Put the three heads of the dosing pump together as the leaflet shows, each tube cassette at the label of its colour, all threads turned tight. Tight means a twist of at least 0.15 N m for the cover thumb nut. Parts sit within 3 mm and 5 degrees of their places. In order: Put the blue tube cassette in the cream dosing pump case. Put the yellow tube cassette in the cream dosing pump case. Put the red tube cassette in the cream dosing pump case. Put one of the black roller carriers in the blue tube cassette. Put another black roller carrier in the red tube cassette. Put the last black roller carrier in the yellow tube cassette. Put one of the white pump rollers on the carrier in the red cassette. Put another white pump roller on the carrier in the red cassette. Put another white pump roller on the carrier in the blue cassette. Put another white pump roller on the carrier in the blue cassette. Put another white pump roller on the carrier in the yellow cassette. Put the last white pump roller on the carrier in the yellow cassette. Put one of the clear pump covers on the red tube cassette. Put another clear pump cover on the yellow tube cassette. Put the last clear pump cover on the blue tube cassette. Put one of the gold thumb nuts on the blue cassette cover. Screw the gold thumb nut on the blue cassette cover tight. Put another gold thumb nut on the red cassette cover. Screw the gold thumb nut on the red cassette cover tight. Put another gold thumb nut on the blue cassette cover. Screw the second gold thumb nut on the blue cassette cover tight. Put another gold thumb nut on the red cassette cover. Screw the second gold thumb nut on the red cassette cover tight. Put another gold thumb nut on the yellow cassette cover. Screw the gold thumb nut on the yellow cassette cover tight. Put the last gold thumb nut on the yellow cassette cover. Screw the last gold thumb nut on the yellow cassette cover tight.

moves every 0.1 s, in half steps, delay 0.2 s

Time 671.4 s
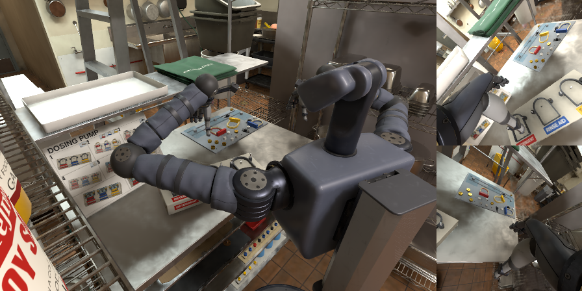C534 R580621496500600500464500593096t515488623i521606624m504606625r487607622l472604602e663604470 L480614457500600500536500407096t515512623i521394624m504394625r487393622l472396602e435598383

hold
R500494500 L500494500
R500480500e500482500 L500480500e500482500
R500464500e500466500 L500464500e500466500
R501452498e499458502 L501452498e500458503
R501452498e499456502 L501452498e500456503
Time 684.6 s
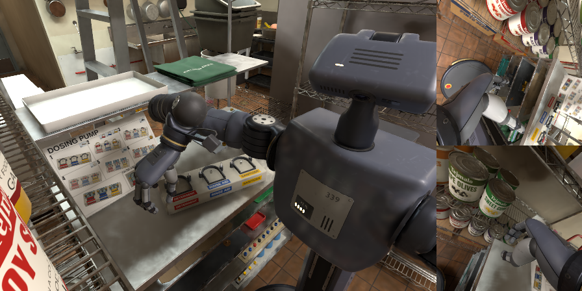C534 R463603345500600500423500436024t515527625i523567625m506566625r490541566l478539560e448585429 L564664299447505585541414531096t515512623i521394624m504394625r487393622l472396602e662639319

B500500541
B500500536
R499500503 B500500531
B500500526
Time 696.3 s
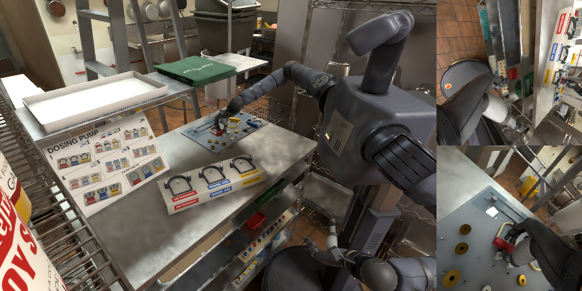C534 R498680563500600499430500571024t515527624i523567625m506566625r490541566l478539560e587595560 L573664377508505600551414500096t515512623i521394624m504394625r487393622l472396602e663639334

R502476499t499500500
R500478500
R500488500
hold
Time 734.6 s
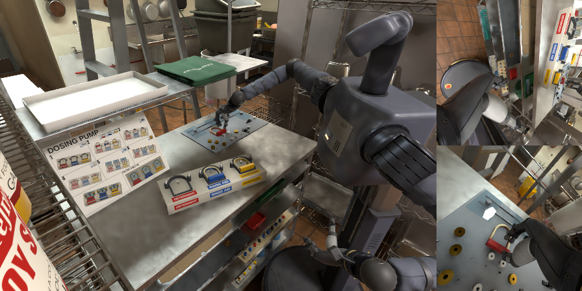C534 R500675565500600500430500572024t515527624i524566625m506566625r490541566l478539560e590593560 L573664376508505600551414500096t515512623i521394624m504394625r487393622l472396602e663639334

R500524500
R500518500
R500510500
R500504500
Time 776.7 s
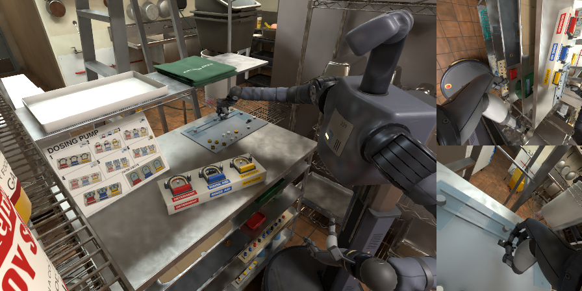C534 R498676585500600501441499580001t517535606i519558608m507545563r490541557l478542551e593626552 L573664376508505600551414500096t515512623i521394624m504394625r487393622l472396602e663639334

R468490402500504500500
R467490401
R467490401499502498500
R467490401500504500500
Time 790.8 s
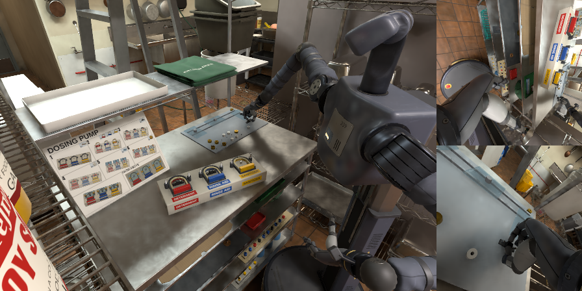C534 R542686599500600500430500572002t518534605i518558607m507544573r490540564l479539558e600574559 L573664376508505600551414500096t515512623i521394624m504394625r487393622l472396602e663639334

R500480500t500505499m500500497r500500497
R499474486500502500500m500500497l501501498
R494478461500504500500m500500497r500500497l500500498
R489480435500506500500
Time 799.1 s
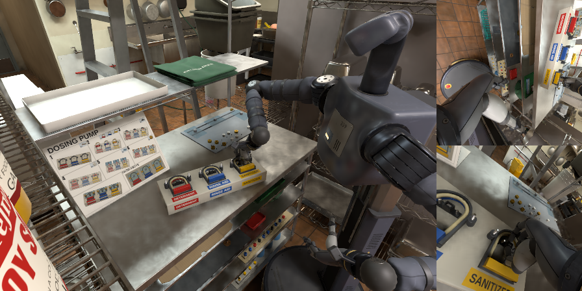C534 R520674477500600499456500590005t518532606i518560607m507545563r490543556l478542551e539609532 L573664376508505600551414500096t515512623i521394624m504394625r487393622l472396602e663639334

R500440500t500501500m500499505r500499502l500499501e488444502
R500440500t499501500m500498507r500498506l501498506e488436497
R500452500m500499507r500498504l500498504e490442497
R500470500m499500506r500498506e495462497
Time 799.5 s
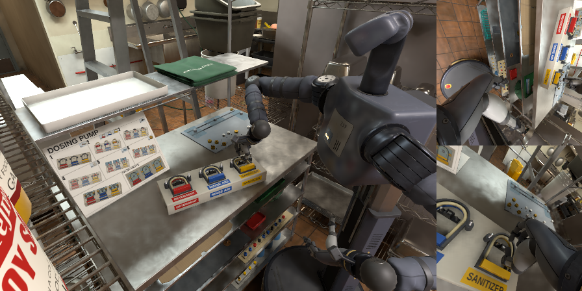C534 R520662477500600499456500590005t518532606i518561608m507544567r490542558l478540553e537598532 L573664376508505600551414500096t515512623i521394624m504394625r487393622l472396602e663639334

R500486500r500499505l501499503
Rm500500503
hold
Rm500500501r500500501l500500502
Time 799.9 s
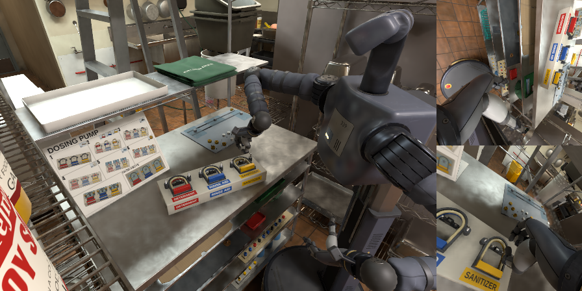C534 R520658477500600499456500590005t518532606i518561608m506543573r490540565l479539557e536593532 L573664376508505600551414500096t515512623i521394624m504394625r487393622l472396602e663639334

Rt500499501i499502502l500500501
Rt500492509i497510511
Rt500480517i496526517
Rt501465516i497535513
Rt500468508i500529504l500501501
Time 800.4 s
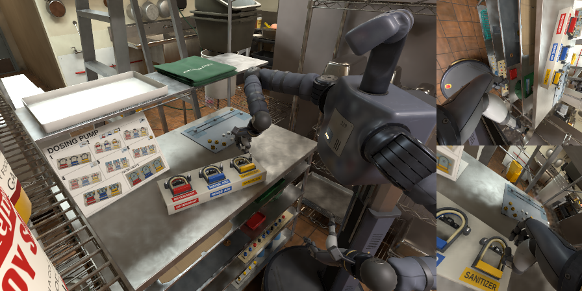C534 R520658477500600500456500590020t518524616i515574620m506543574r490540566l479538559e536593532 L573664376508505600551414500096t515512623i521394624m504394625r487393622l472396602e663639334

Rt498476500
Rt497488498i501508499
hold
hold
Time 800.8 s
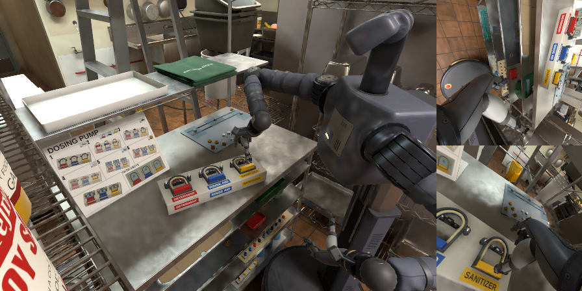C534 R520658477500600500456500590069t516489623i515603624m506543574r490540566l479539560e536593532 L573664376508505600551414500096t515512623i521394624m504394625r487393622l472396602e663639334

hold
R494506528500502500500t500508502i500485502e517482518
R486514557500504500500t500512502i500482502e537474540
R482520581500506500500t500513501i500485501e559484561
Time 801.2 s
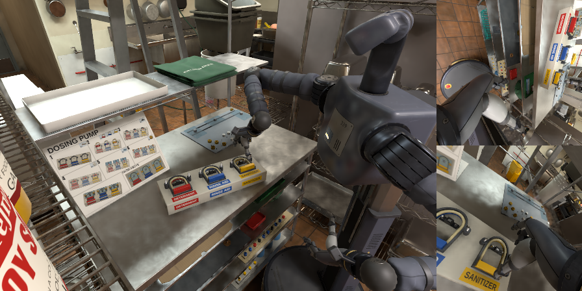C534 R519659481500600500457500590063t515491624i515597625m506543574r490540566l479539560e537592533 L573664376508505600551414500096t515512623i521394624m504394625r487393622l472396602e663638334

R479522596500508500500t500511500i500488500e574496567
R477522603500508500500t500509500i500488500
R478524601500508500500t500511500i500488500
R477524600501508502500t500511500i500488500
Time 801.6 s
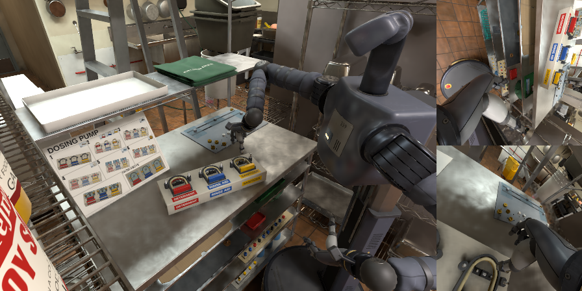C534 R515663499500600499461501592043t515504625i515582626m506543574r490540566l479539560e552590546 L573664377508505600551414500096t515512623i521394624m504394625r487393622l472396602e663639334

R477524600501508502500t500509500i500489500
R478524601501508502500t500509500i500494500
R478524601500508500500t500509500i500496500
R476522601500508500500t500510500
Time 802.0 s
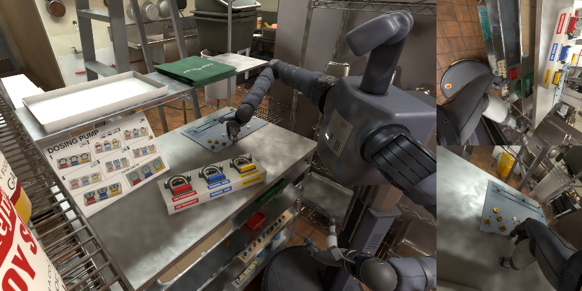C534 R510668521500600500467500594024t515516625i515569626m506543574r490540566l479539560e567592554 L573664376508505600551414500096t515512623i521394624m504394625r487393622l472396602e663639334

R477522600501508502500t500502499i500494499m500500499l500500499
R477524600501508502500t500503500i500499500m500501500l501500500
R478522597501508502500t500503500m500500501
R482518581501506502500m500500501
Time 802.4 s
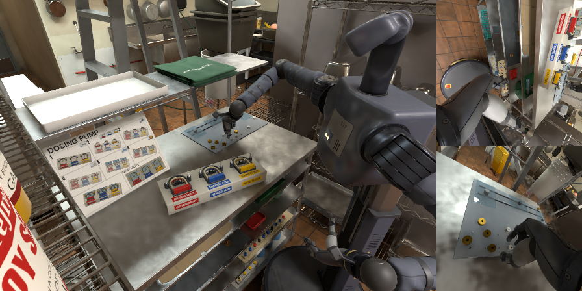C534 R505674544500600500472501596015t515523624i516565625m506543574r490540566l479539559e575593557 L573664376508505600551414500096t515512623i521394624m504394625r487393622l472396602e663639334

R486514560501506502500
R491506530
hold
hold
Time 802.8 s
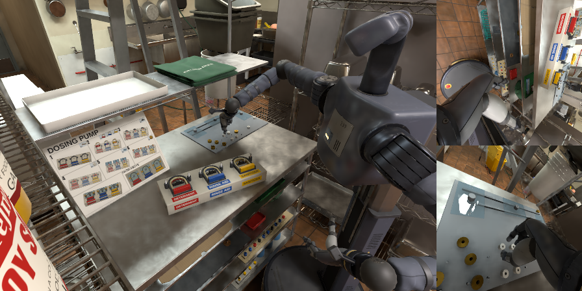C534 R502677557500600500476500597013t516527625i516567626m506543575r490540566l479539560e576593558 L573664377508505600551414500096t515512623i521394624m504394625r487393622l472396602e663639334

R502500499
hold
hold
hold
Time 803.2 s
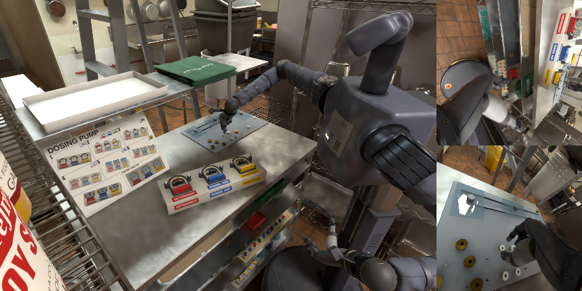C534 R502677557500600500476500597013t516527625i516567626m506543575r490540566l479539560e576593558 L573664376508505600551414500096t515512623i521394624m504394625r487393622l472396602e663639334

R500512500e489494499
R500522500499498498500e486496496
R498524501
R500524500
R502518499
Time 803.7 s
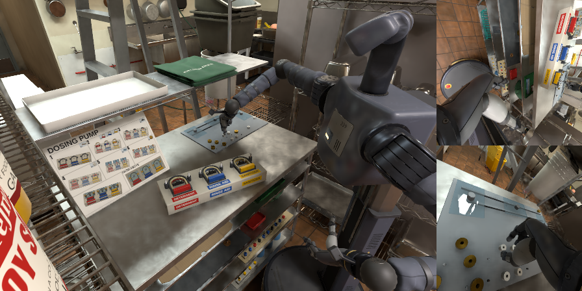C534 R502681557500600500476501597013t516527625i516567626m506543575r490540566l479539560e574593557 L573664376508505600551414500096t515512623i521394624m504394625r487393622l472396602e663639334

R500510500
R500506500
hold
hold
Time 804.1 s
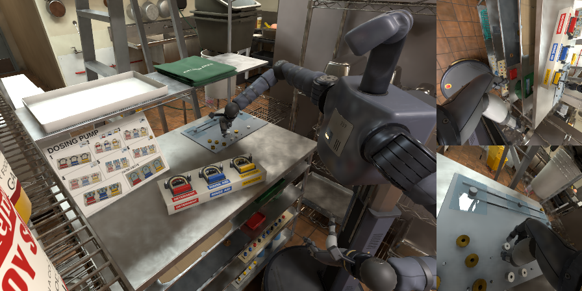C534 R502683557500600499475501597013t516527625i516567626m506543575r490540566l479539560e573594557 L573664376508505600551414500096t515512623i521394624m504394625r487393622l472396602e663639334

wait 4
Rt500506500i500494500
hold
Ri500494500
Rt499505500i500494500
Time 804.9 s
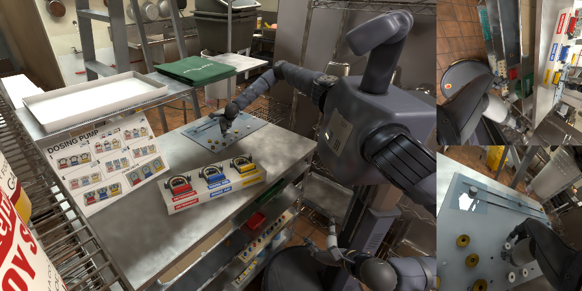C534 R502684557500600499476501597009t516530625i516564626m506543575r490540566l479539560e573594556 L573664376508505600551414500096t515512623i521394624m504394625r487393622l472396602e663639334

Rt499501499i500498499
Rt500505498i501494498m500500499l500500499
Rt501510497i501491497m500500497r500500497l500500497
hold
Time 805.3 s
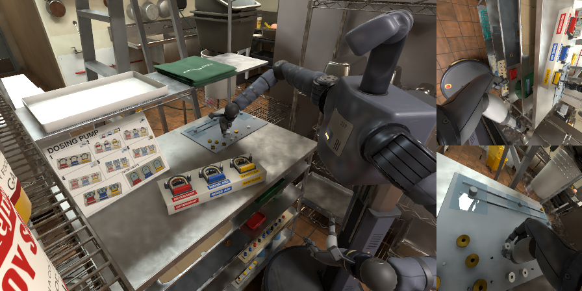C534 R502683557500600500476501597005t515532625i515560626m506543575r490540566l479539560e573594556 L573664376508505600551414500096t515512623i521394624m504394625r487393622l472396602e663639334

R500492500t501510497i501491497m500500497r500500497
R500478500m500500497r500500497l501500498
R494474487i502490497m500500497l501501498
R483484462m500500497r500500497l501501498
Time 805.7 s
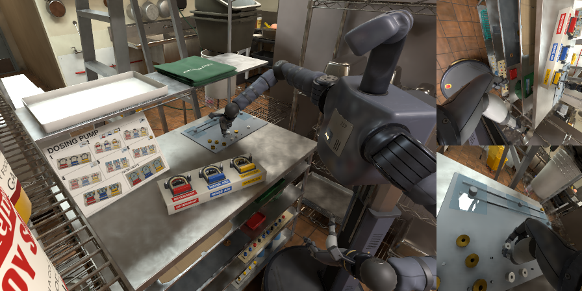C534 R502682557500600500476501597003t515533624i516559626m506544571r490540563l479539557e574593557 L573664376508505600551414500096t515512623i521394624m504394625r487393622l472396602e663639334

R470488437m500500497r500500497l500500498
R461488419
R457486407502498499500m500500497r500501497l500500498
R457486404e429496465
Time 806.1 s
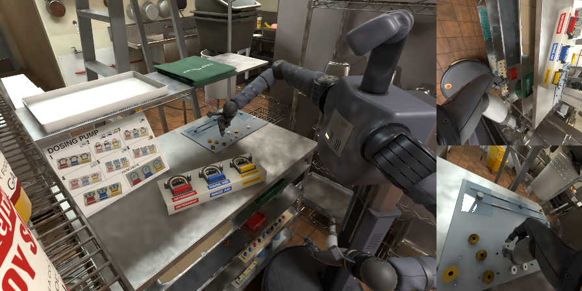C534 R496678545500600499476501597003t515533624i516559626m506544567r490540559l479540554e566593554 L573664376508505600551414500096t515512623i521394624m504394625r487393622l472396602e663639334

R457486407500498500500m500500497l500501498e425494457
R455486408
R457486407t502509498m500501498r499501499l500501499
R457486407500498500500
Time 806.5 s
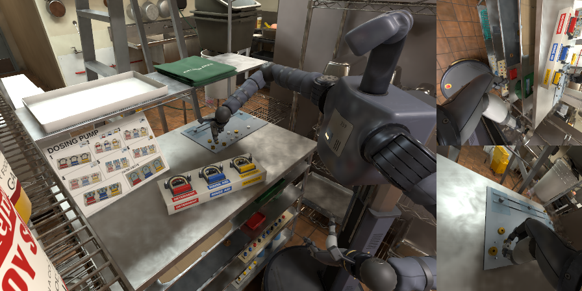C534 R487675527500600500474500597003t515533624i516559626m506544564r490541557l479541552e550593545 L573664376508505600551414500096t515512623i521394624m504394625r487393622l472396602e663639334

R457486407
R457486407498498501500i501491497r500502499e440498438
R457486407e444498432
R457484407500498500500e444500427 Le500500500
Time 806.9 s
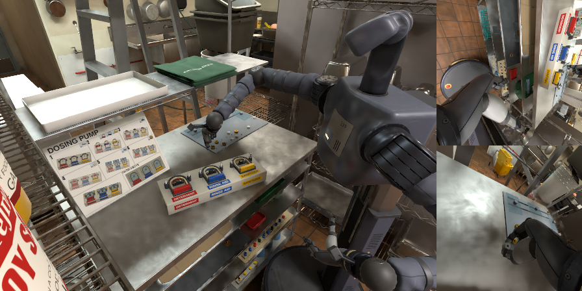C534 R477672504500600500473500596004t516533624i516559626m506545563r490542556l478541551e536594532 L573664376508505600551414500096t515512623i521394624m504394625r487393622l472396602e663639334

R457488407e449502423
R457486407500498500500e454502419
R455482405
R457486407498498501500
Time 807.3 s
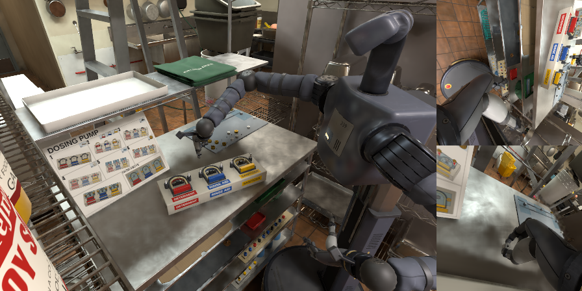C534 R468669486500600500472500596004t516533624i516559626m506545563r490543555l478541551e525594515 L573664376508505600551414500096t515512623i521394624m504394625r487393622l472396602e663639334

R458486408
R458486408500498500500
R457488407
R457490407501498502500e487506388
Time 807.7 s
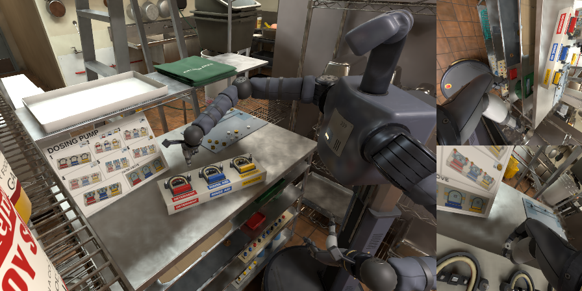C534 R458666465500600499471501596004t516533624i516559626m506545563r490543555l478541551e518596495 L573664376508505600551414500096t515512623i521394624m504394625r487393622l472396602e663639334

R461494416e496504388
R469496432498498501500
R480500459498498501500
R492502486
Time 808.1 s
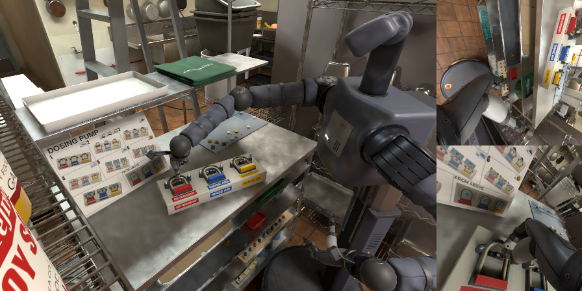C534 R450664446501600500470500595004t516533624i516559626m506545563r490543555l478541551e517597471 L573664376508505600551414500096t515512623i521394624m504394625r487393622l472396602e663638334

hold
R500500503
hold
hold
